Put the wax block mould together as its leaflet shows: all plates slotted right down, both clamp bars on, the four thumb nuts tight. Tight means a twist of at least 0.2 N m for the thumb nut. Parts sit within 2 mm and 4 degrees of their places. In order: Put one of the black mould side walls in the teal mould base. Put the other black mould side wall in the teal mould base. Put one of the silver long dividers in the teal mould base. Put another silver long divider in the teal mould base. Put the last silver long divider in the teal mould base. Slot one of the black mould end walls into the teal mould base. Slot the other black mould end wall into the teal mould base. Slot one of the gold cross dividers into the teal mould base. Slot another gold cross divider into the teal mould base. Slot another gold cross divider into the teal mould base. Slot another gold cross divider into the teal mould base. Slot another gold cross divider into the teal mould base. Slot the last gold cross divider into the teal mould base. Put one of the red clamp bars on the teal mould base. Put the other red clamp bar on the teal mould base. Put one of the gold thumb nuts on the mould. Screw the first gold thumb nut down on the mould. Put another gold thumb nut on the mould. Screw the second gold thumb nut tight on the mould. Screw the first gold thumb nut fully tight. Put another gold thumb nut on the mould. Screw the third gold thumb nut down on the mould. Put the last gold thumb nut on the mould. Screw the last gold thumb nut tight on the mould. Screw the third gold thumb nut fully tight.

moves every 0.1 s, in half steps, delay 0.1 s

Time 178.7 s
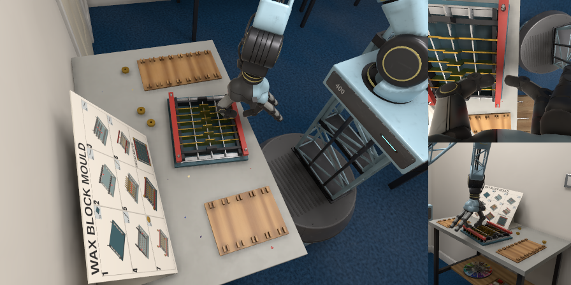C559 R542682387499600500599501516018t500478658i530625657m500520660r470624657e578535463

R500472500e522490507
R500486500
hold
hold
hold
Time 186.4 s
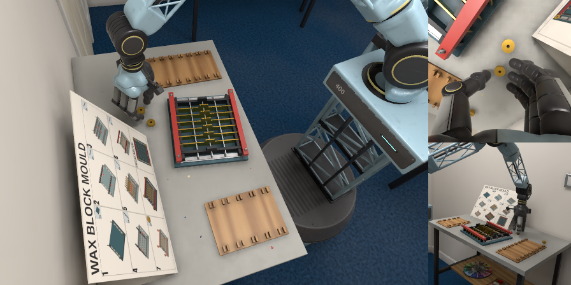C559 R461693397500600500438500421034t500470676i530527678m500527678r470527678e544551432

R502518499
hold
hold
Rt500501500i500499500m500499500r500499500
Rt500505500i500496500m500496500r500496500
hold
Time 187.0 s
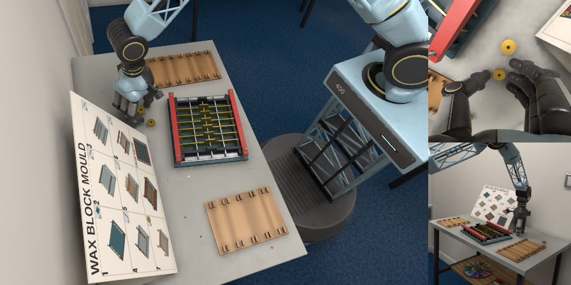C559 R461696397500600501438500421034t500470676i530527678m500527678r470527678e543553432

R500508500i500496500m500496500r500496500
Rt500505500i500496500m500496500r500496500
Rt500505500i500496500m500496500r500496500
Rt500505500i500496500m500496500r500496500
Rt500505500
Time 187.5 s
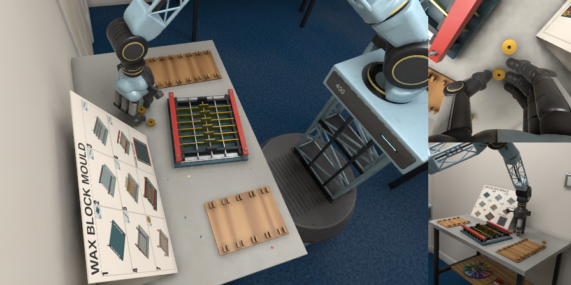C559 R462696398501600501438501421026t500473676i530521678m500521678r470521678e543553432

Rt500506499m500501500
Rt500504499m500499500
Rt500509497i500497499m500496499r500498499
R499506498t500514495i500495498m500493498r500495498
R499490498t500514495i500495498m500493498r500495498
R499466498t500513496i500496499m500492498r500496499
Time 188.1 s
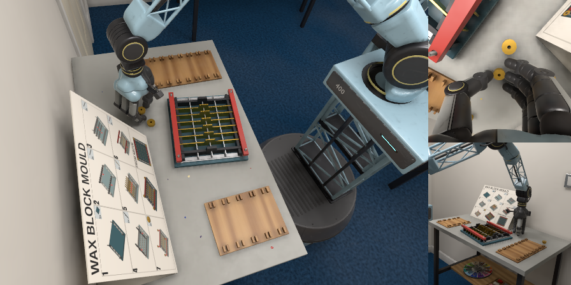C559 R461696397500600501438501421022t500476675i530517677m500521677r470517677e543553432

R499436498t500508498i500498500m500489497
R504420499500498500500t500501500i500502501m500490497r500502501
R521428493500484500500t500499500i500503501m500491497
R540444482500468500500t500501500
R562468472499450498500t500503499e534468520
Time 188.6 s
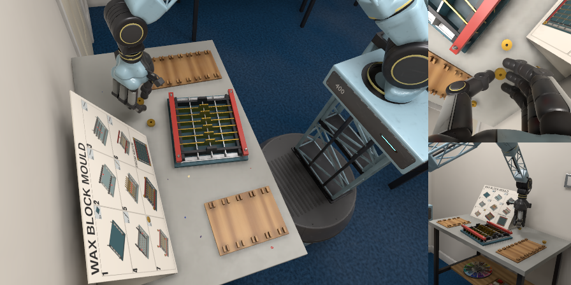C559 R463681396500600500442500418022t500477675i530515676m500523678r470515676e550544433

R577488465499436498500t500506498i500499500m500492498e532476525
R583500463499428498500t500507498r500499500e529478522
R586500460500428500500t500508498i500498500m500491498r500498500e527478518
R588500459499428498500m500490497e527480518
R586500462499428498500e525484517
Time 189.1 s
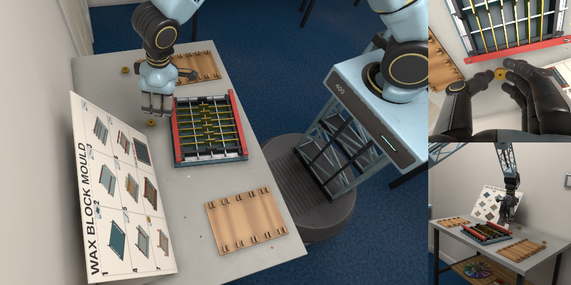C559 R483677387499600501496501400022t500477675i530515677m500522679r470515677e559536437

R584500463499428498500t500506498i500499500m500490497
R586500462499428498500t500505498m500491497
R586500460499430498500t500504499i500501500r500501500
R586498460499430498500t500503500m500492498
R586500462499428498500r500501501e512496517
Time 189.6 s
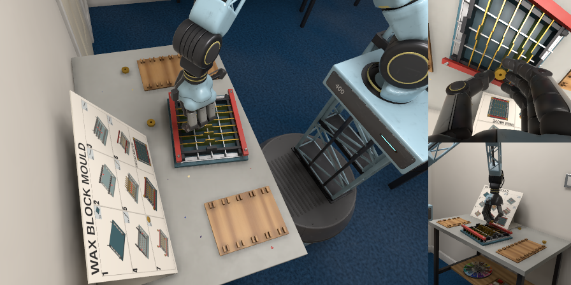C559 R506677377499600501560501420022t500478675i530514677m500522679r470514677e565531440

R586500462499428498500t500503499
R584500463499430498500t500503499i500501501m500493498
R586500462499430498500t500502499m500494498r500501500
R586500462499430498500e500504506
R583500463499430498500i500501500m500495498
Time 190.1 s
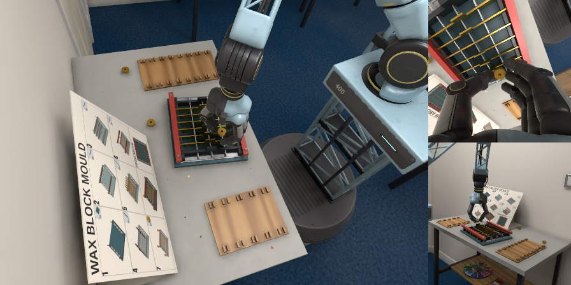C559 R529677366499600501597501474022t500476676i530516677m500522679r470515677e568529441

R567502468499438498500r500501500
R553506475499452498500m500494498
R533512485499472498500t500504499
R518514492499488498500i500499500m500493498r500499500
R508512497
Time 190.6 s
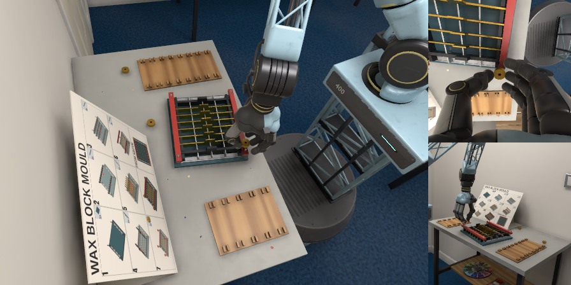C559 R545678359500600501597500523023t500476676i530516678m500521678r470517677e566530440

R504510499t500503499i500501500m500494498r500501500
R502506499i500501500r500501500
R500504500
hold
hold
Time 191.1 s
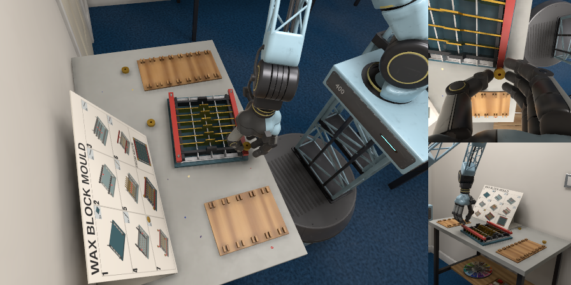C559 R546681358500600500597500525022t500476676i530517678m500521678r470517677e564531439

hold
R501502497
R503506497
R503508497
R502508499
R500508500
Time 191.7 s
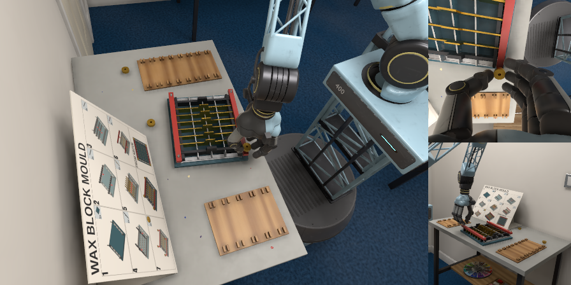C559 R547682358500600500597500525022t500476676i530517678m500521678r470517677e563532438

R500508500e491510503
R499506498e493508504
hold
hold
Rt500504499i500499500r500499500
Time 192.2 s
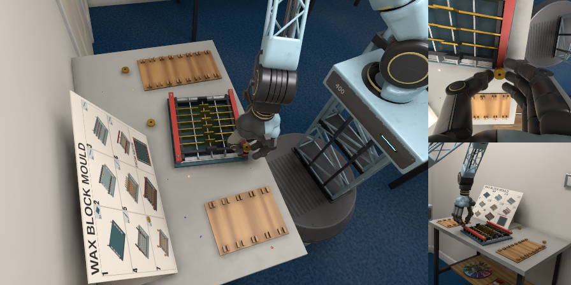C559 R547683358500600500597500525022t500476676i530517678m500521678r470517677e562533439

R500500500500506500500t500505499m500494499
R500500500500536500500m500493498
R501500502500570500500t500504499e512474473
R501500502500586500500t500503499m500495499
R501500502500590500500e517468463
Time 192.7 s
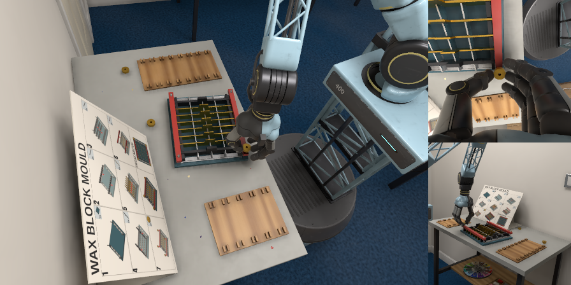C559 R546683358500600500600500499021t500476676i530516677m500520678r470516677e563530436

R502500499500590500500
R503500501502590499500e515472459
R503500501502592499500
R503500501500594500500e517472456
R504500501500594500500
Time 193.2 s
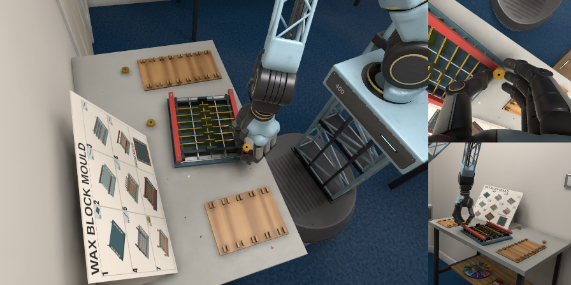C559 R546683358500600500566500425022t500474676i530516677m500519678r470516677e567522424

R504500501500594500500t500506498
R504500499502594499500e518478454
R506500498500596500500
R504500499500598500500t500507498
R501500497500600500500t500507498
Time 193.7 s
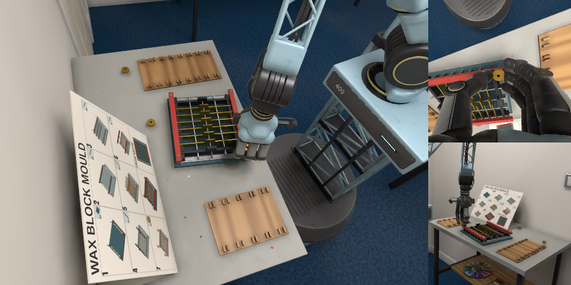C559 R546683358500600500483500401022t500474676i530516677m500519678r470516677e572515412

R501500497500604500500
R501500497500606500500e514484455
R501500497500608500500
R499500498500610500500
R501498497500610500500t500505499m500495498
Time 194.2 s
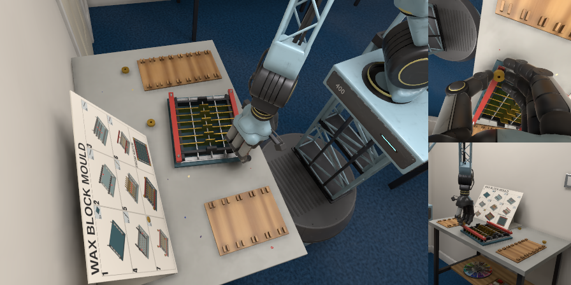C559 R546683358500600500409500458021t500475676i530516677m500520678r470516677e577510399

R501500497500610500500
R500500500500612500500t500504499m500495498
R499500498502612499500t500503499e515494459
R501500497502612499500t500502499
R502500499500612500500
